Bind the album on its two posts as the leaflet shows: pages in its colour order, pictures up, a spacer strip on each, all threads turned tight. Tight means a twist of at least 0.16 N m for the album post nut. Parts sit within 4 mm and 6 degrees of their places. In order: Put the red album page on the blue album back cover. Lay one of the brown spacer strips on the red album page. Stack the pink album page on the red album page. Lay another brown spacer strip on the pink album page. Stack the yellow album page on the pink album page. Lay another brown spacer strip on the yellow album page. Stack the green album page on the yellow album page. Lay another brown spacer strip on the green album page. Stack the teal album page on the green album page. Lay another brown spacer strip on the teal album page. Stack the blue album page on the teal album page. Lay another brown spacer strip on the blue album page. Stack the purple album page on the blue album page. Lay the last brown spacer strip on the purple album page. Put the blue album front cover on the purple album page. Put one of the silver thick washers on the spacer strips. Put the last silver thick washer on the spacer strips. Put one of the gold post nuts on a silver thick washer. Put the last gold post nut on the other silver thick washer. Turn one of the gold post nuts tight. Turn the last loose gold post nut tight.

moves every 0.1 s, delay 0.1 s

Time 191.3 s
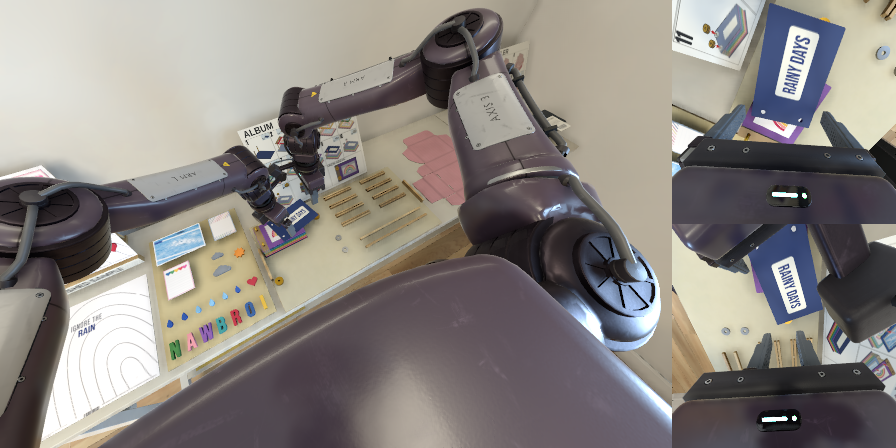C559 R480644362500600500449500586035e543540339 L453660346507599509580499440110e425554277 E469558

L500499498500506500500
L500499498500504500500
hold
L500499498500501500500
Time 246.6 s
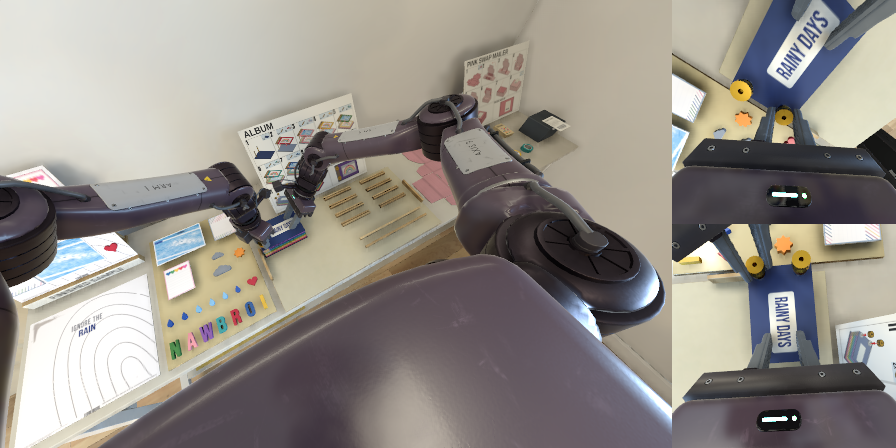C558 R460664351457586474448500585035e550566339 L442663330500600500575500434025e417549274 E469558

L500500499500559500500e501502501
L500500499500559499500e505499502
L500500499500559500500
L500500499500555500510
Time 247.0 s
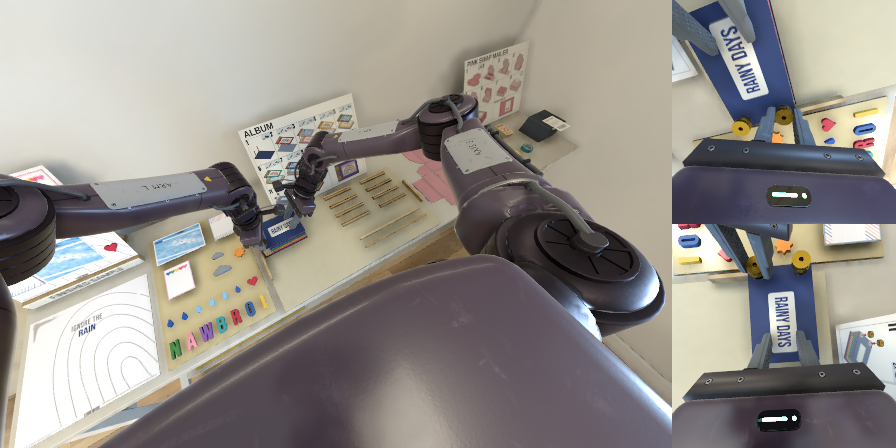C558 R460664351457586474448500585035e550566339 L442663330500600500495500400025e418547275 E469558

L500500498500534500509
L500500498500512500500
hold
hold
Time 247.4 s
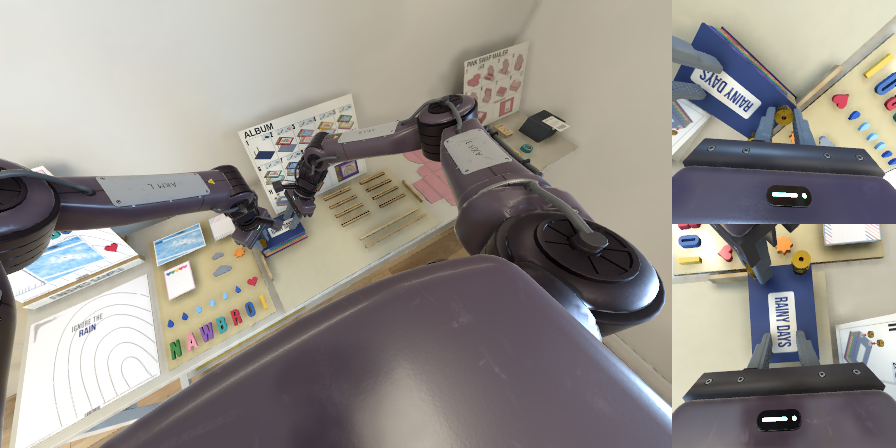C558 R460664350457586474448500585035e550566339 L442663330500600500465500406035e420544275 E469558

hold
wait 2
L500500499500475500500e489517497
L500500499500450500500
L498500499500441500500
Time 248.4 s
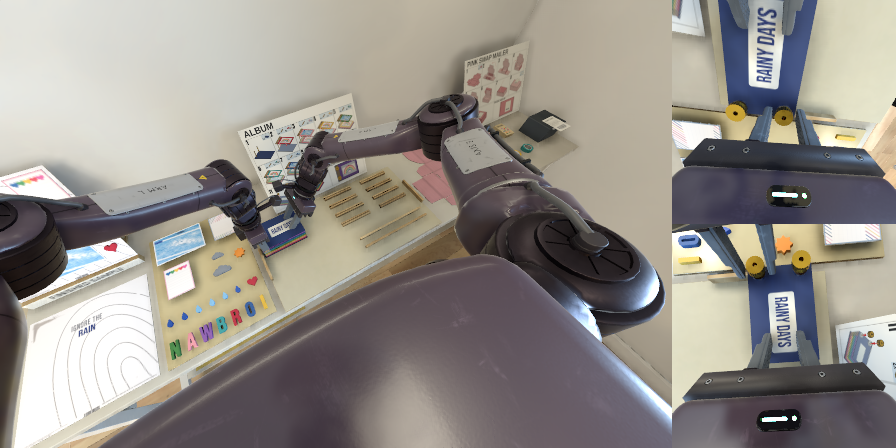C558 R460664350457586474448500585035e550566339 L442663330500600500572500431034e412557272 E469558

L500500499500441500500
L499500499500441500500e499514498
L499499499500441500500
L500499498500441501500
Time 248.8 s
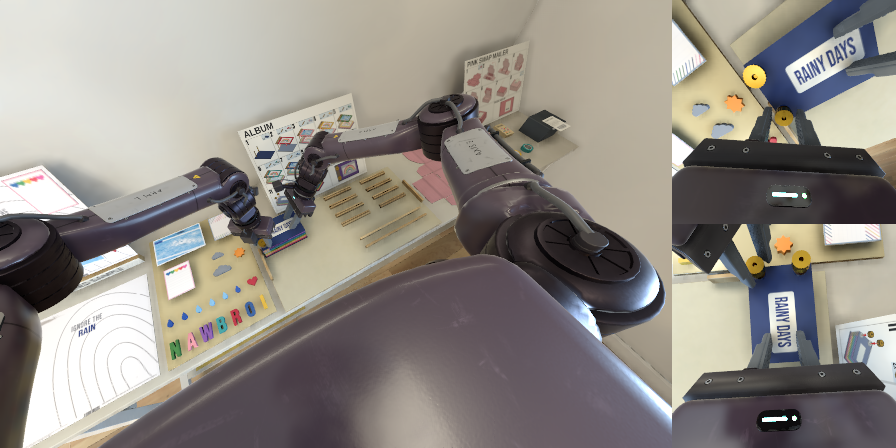C558 R460664350457586474448500585035e550566339 L442663330500600500599500513034e411563270 E469558

L500500498500442501500
L499500499500442500500
L499500499500441500500
L500500499500441500500e503510499
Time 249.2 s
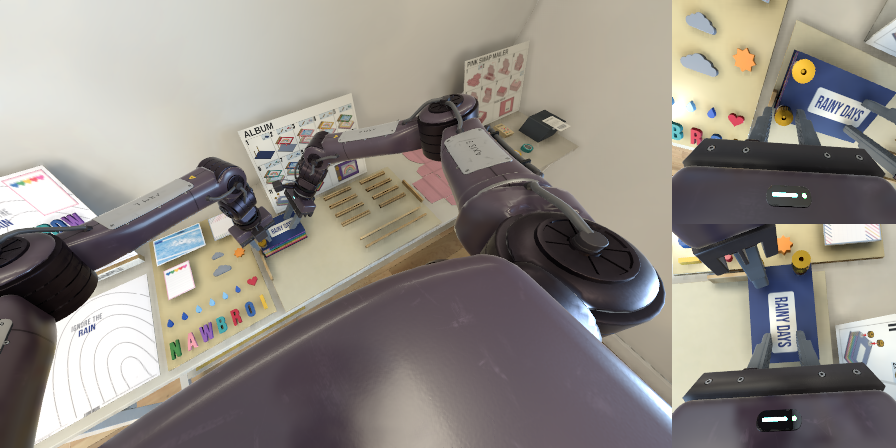C558 R460664350457586474448500585035e550566339 L442663330500600500561500579034e410569269 E469558

L500499498500442500500e502502501
L500499498500441500500e502499502
L500499499500441500500e503500502
L500499499500441500500e503501502
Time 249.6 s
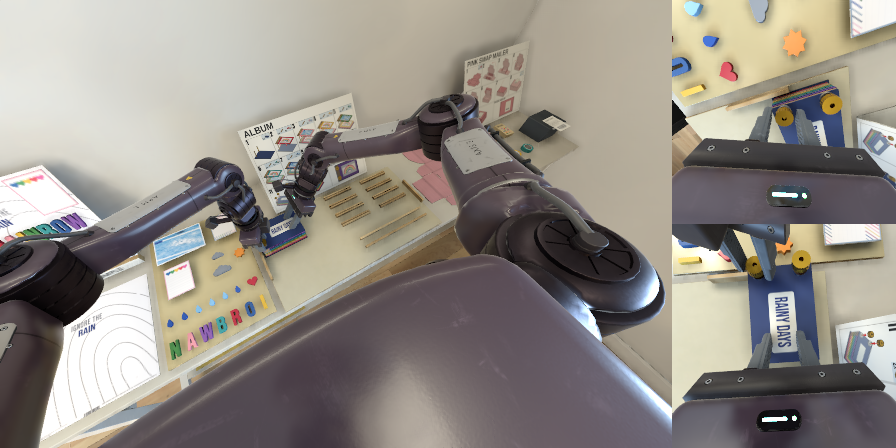C558 R460664350457586474448500585035e550566339 L442663330500600500465500594034e410571268 E469558

L500500499500441500500e503500502
L500500498500442500500e503499503
L500499499500446500466
L500499499500466500500
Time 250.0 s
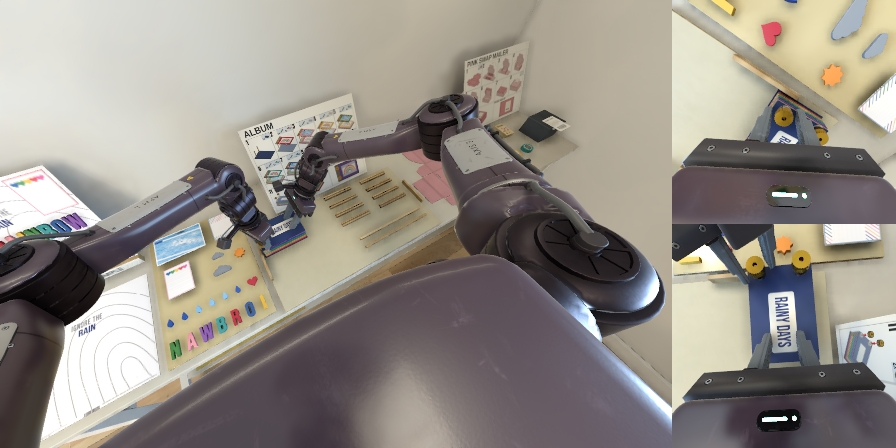C558 R460664350457586474448500585035e550566339 L442663330500600500405500532034e410571268 E469558

L499500498500488500500
hold
hold
L500499499500500500500
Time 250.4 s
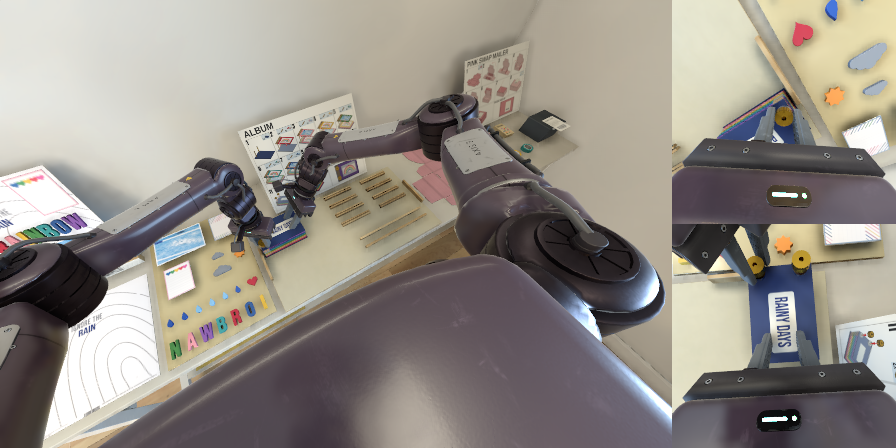C558 R460664350457586474448500585035e550566339 L442663330500600500401500512024e410572268 E469558

L500499499500504500500
L500499499500525500500
L500499499500547500500e502488504
L500499499500557500500
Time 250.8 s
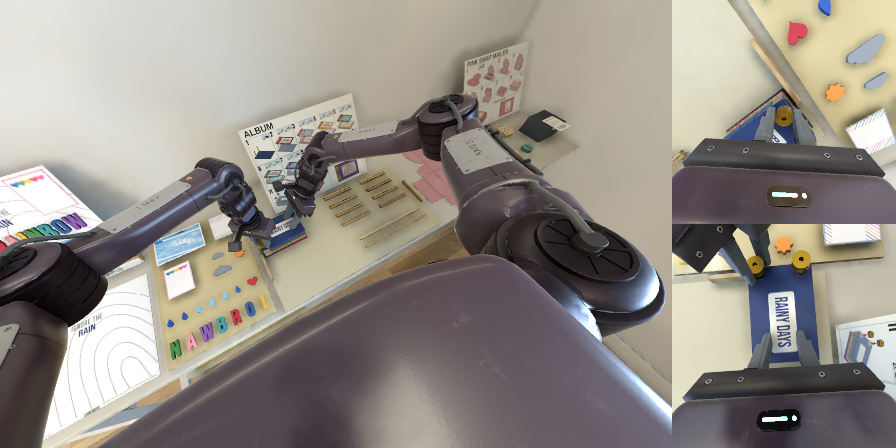C558 R460664351457586474448500585035e550566339 L442663330500600500407500537024e410570269 E469558

L500499499500559500500
L500499499500559500500e504485506
L500499499500559500500
L500499499500559500500
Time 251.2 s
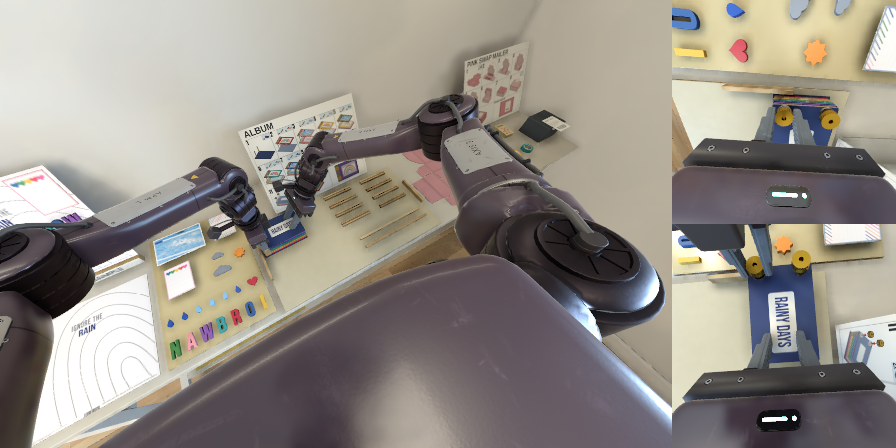C558 R460663351457586474448500585035e550566339 L442663330500600500471500596024e411563271 E469558

L500499499500558500500
L500499499500558500500e507483505
L500499498500559500500
L500500498500559500500
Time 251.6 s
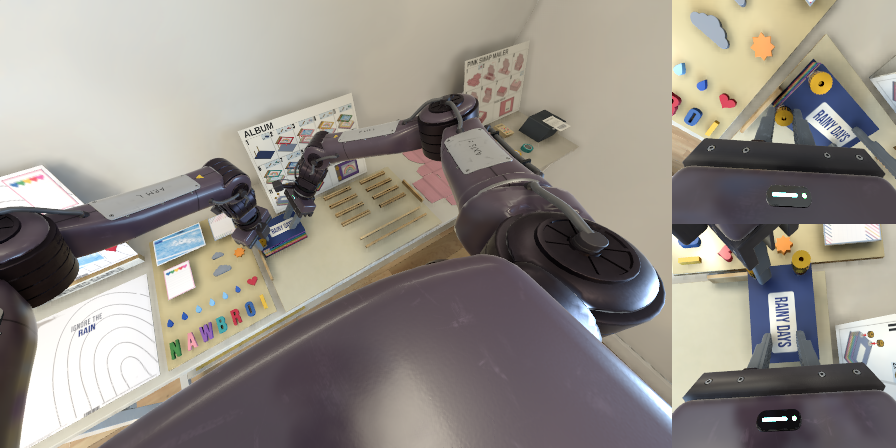C558 R460663351457586474448500585035e550566339 L442663330500600500547500588024e412558272 E469558

L500500498500559500500
L500500498500559500500e511483506
L500500498500559500500e511487505
L500500498500559500500e505498502
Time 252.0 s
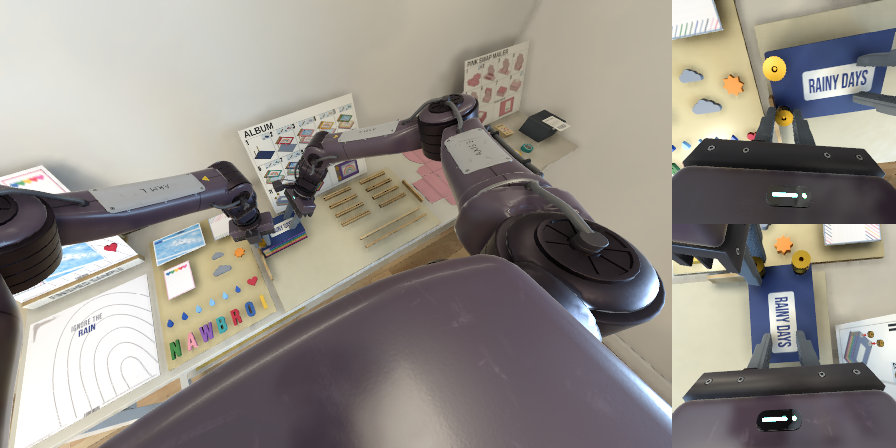C558 R460664350457586474448500585035e550566339 L442663330500600500600500507024e417549274 E469558

L500500498500559500500e501501501
L499500498500559500500e503502501
L499500498500559500500e503503501
L499500498500559500500e500503501
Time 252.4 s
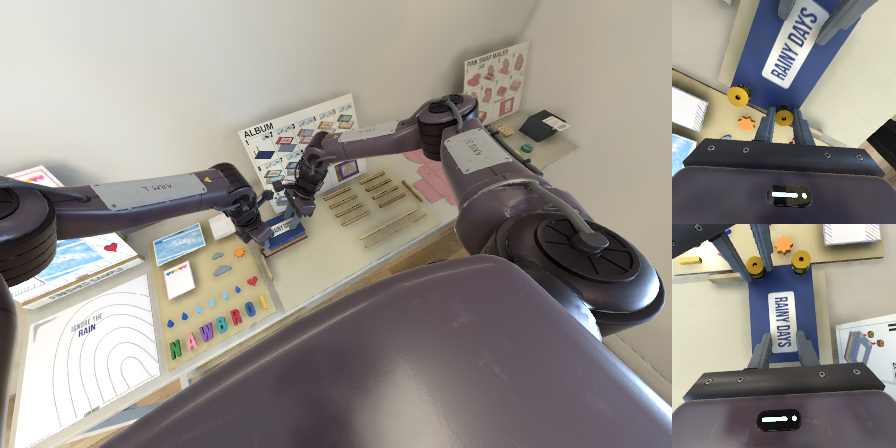C558 R460663350457586474448500585035e550566339 L442663330500600500567500426024e417548274 E469558

L499500498500559500500e503503501
L499500498500559500500e505499502
L499500499500555500510
L499500499500534500500
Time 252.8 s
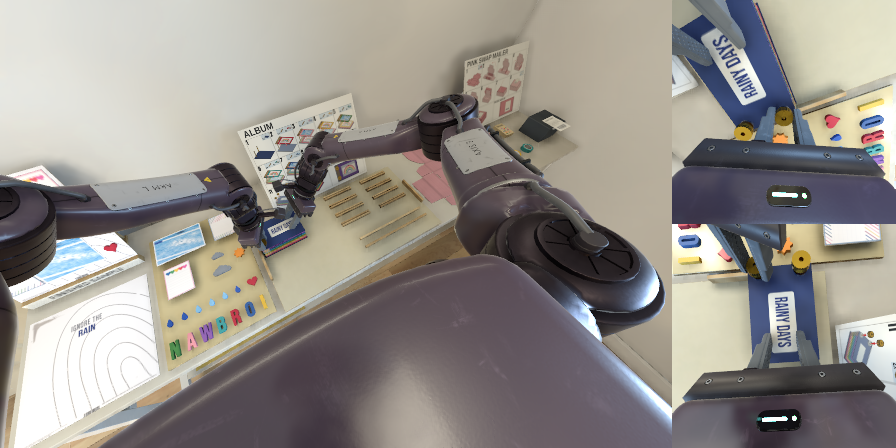C558 R460664350457586474448500585035e550566339 L442663330500600500485500401024e418547275 E469558

hold
hold
L499499499500500500500
L500499499
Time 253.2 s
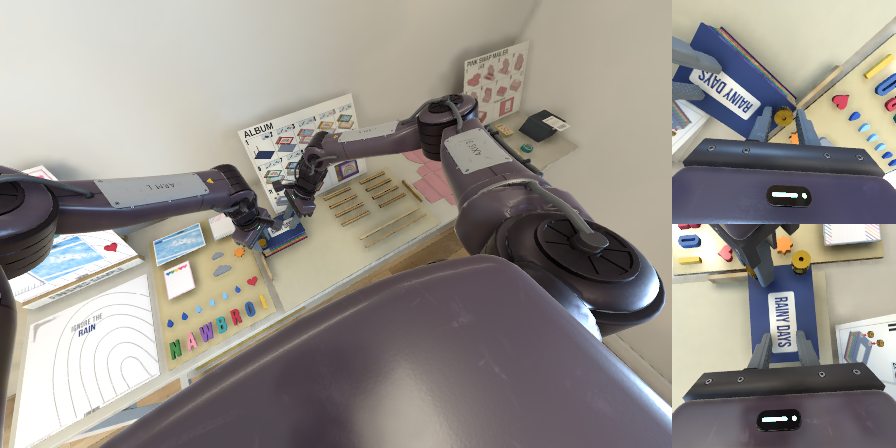C558 R460664350457586474448500585035e550566339 L442663330500600500465500406034e419546275 E469558

hold
hold
hold
L500499499500475500500
L500499499500450500500
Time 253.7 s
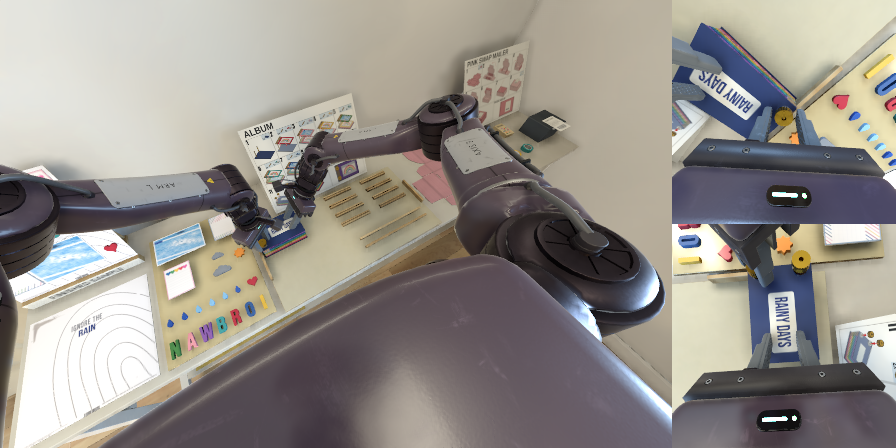C558 R460664350457586474448500585035e550566339 L442663330500600500470500405034e418547275 E469558

L499500498500442500500
L499500498500441500500
L499500499500441500500
L500499499500441500500
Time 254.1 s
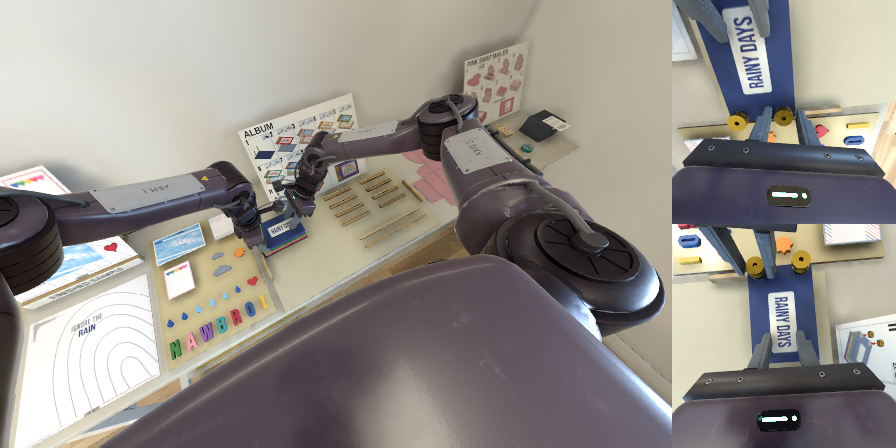C558 R460664350457586474448500585035e550566339 L442663330501600500555500417034e413555273 E469558

L500499499500441500500
L500500499500442501500
L499500498500442501500
L500499499500441500500
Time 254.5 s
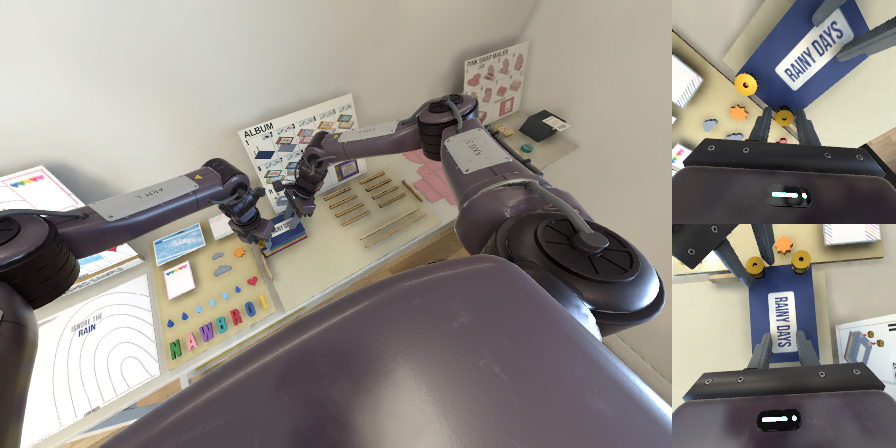C558 R460664350457586474448500585035e550566339 L442663330500600500600500491034e411563270 E469558

L500499499500441500500
L500500498500442500500
L499500498500441500500
L499500498500441500500
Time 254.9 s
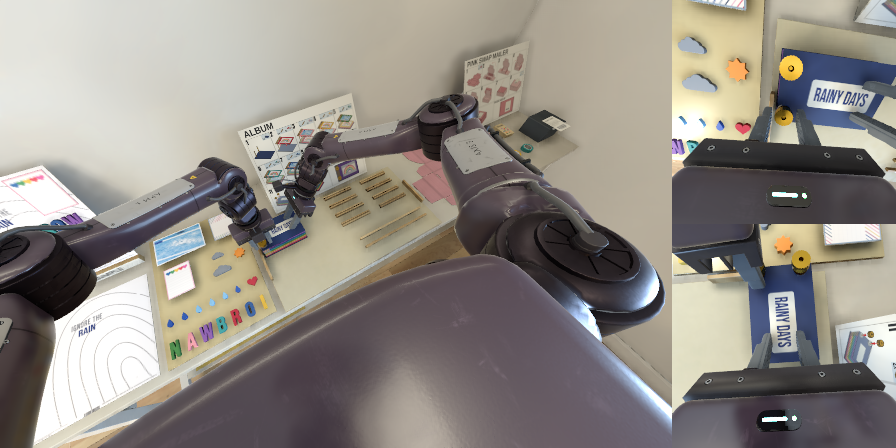C558 R460664350457586474448500585035e550566339 L442663330500600500569500572034e410570268 E469558

L500500499500441500500e503507500
L500499499500441500500e503501502
L500499499500442500500e503498503
L500500498500441500500e503499503
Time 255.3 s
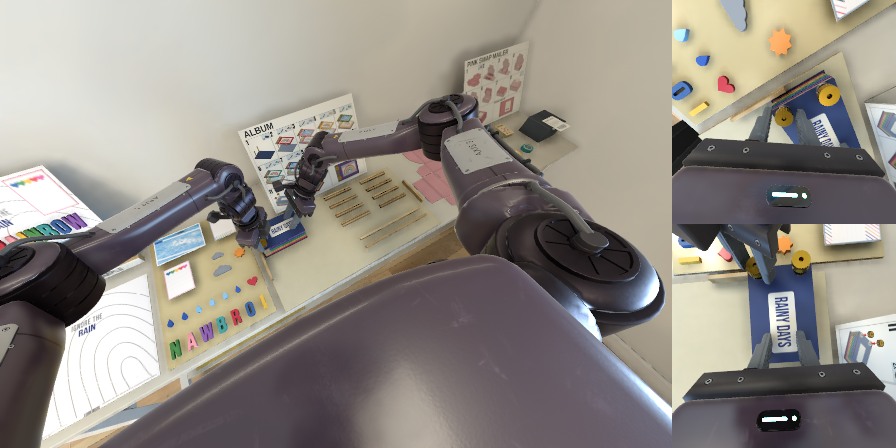C558 R460664350457586474448500585035e550566339 L442663330500600500486500599034e410571268 E469558

L500499499500441500500e503501502
L500499499500442500500e503501502
L500500498500441500500e503501502
L500500498500445500466e502501501
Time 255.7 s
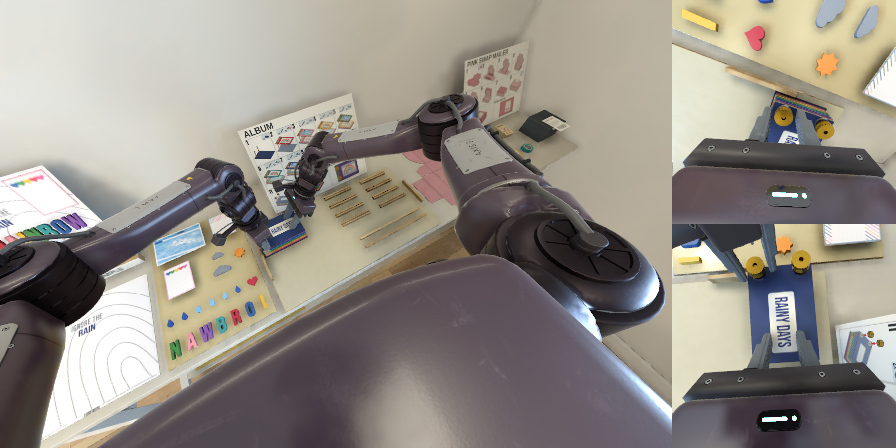C558 R460664350457586474448500585035e550566339 L442663330500600500414500551034e410571268 E469558

L500499499500466500500
L499499499
hold
L500500498500500500500
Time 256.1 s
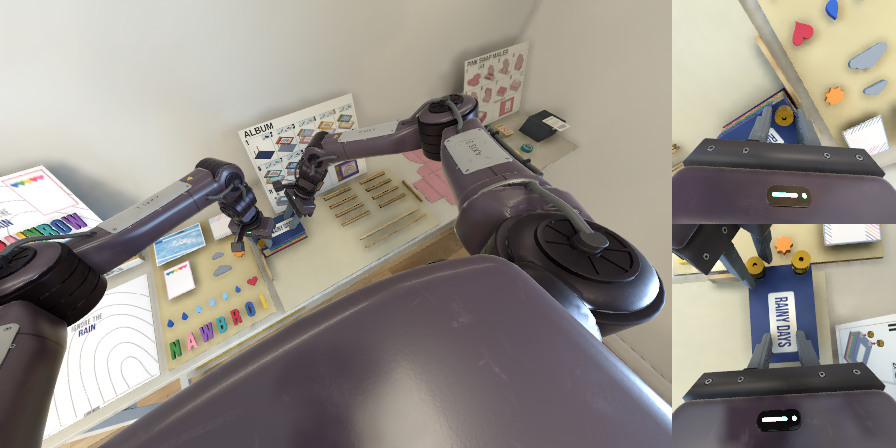C558 R460664350457586474448500585035e550566339 L442663330500600500401500512028e410572268 E469558

hold
L500500498500504500500
L500500498500525500500
L500500499500547500500
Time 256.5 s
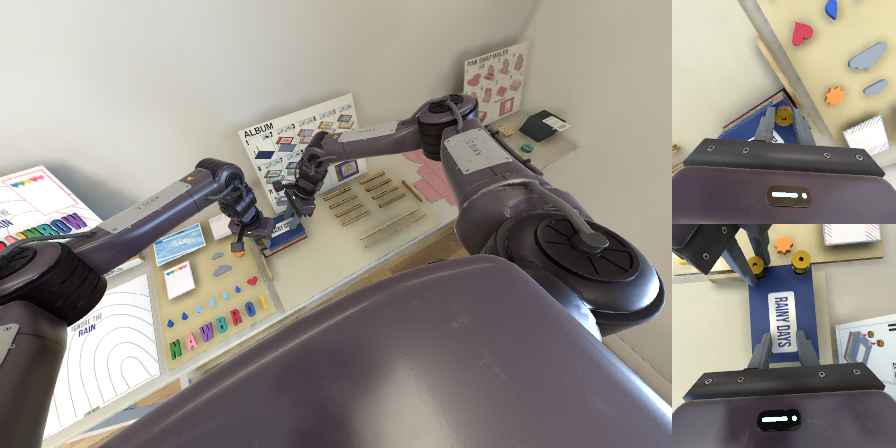C558 R460664350457586474448500585035e550566339 L442663330500600500402500519024e410571268 E469558

L500500499500557500500
L500500499500559500500e504485506
L500500499500559500500
L499500499500559500500
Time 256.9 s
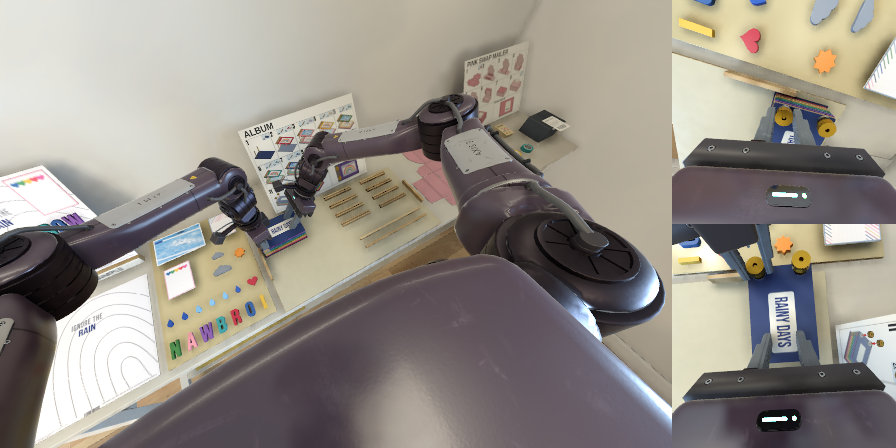C558 R460664351457586474448499585035e550566339 L442663330500600500450500587024e411565270 E469558

L499500499500559500500
L499500499500559500500e506484505
L500500499500559500500
L500500499500559500500
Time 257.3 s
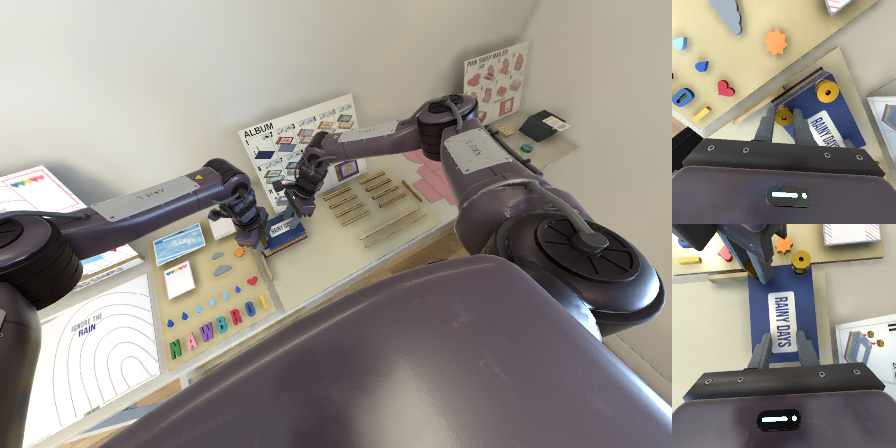C558 R460664351457586474448499585035e550566339 L442663330500600500527500596024e412559272 E469558

L500500499500558500500e510484506
L500500499500558500500
L500500499500559500500
L500500499500559500500e508491504
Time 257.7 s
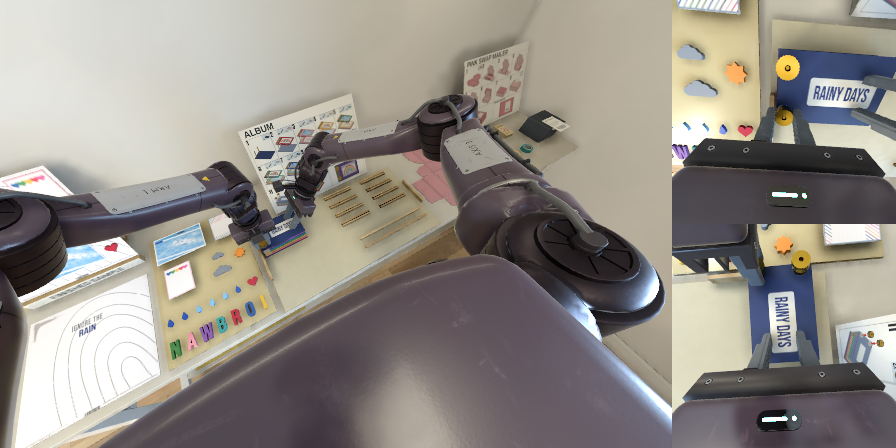C558 R460664351457586474448499585035e550566339 L442663330500600500596500529024e416550274 E469558

L500500499500559500500e503498502
L500500499500559500500e501502501
L500500499500559500500e502500502
L500500499500558500500e501503501
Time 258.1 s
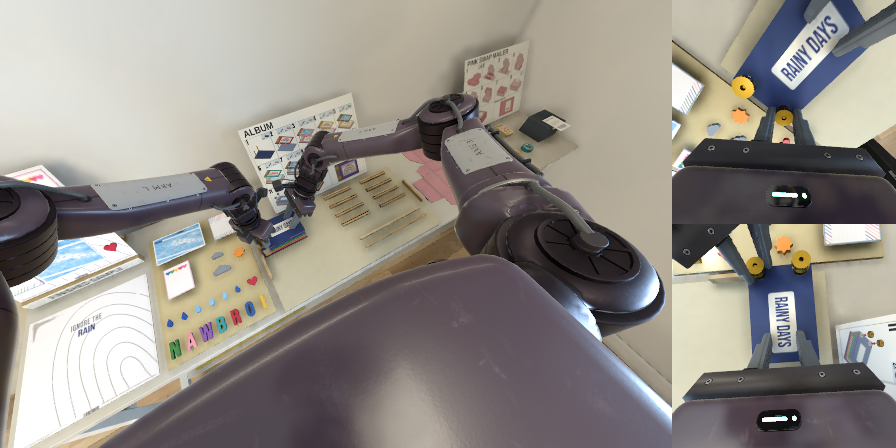C558 R460663351457586474448500585035e550566339 L442663330500600500582500443024e417548274 E469558

L500500499500559500500e501503501
L500500499500559500500e501503501
L500500499500559500500
L500500499500555500510
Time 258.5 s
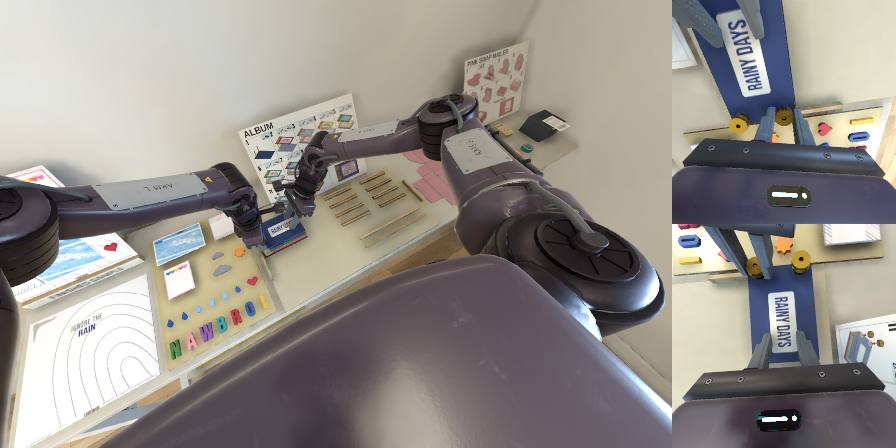C558 R460664351457586474448500585035e550566339 L442663330500600500506500400024e418548275 E469558

L500500498500534500500
hold
hold
L499499499500500500500
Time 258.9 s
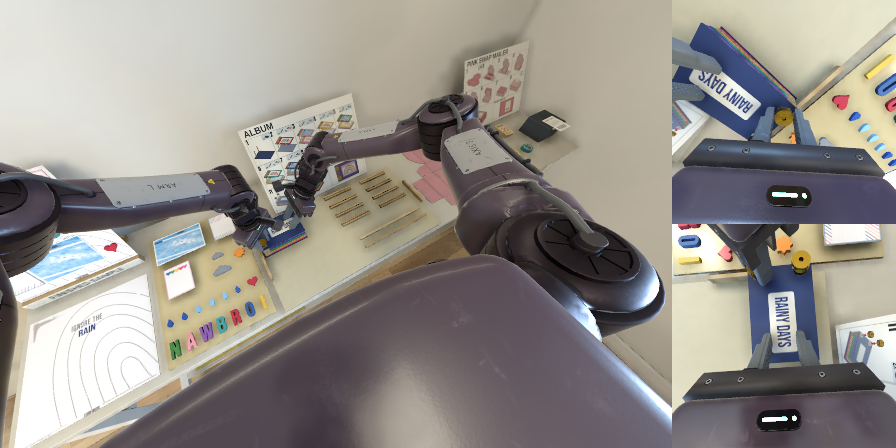C558 R460664350457586474448500585035e550566339 L442663330500600500465500406034e419545275 E469558

hold
hold
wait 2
L499500499500475500500e493514498
L500500499500450500500e484528495
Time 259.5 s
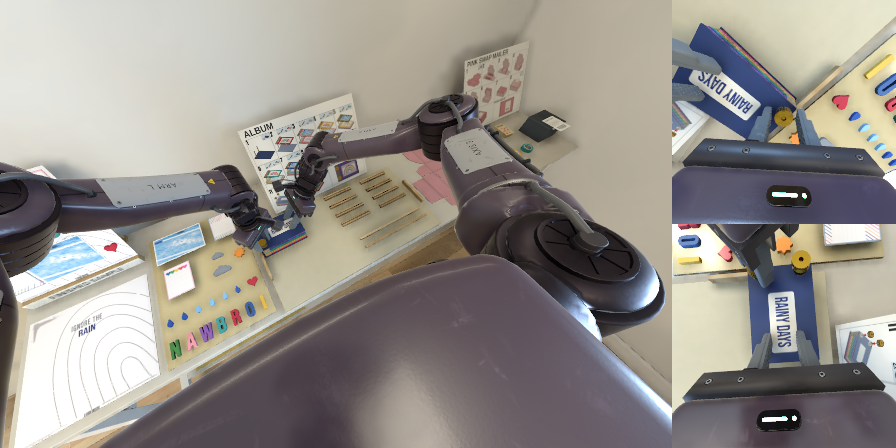C558 R460664350457586474448499585035e550566339 L442663330500600500480500402034e418547275 E469558

L499500498500441500500
L499500498500441500500
L500500499500442500500
L500499499500442500500
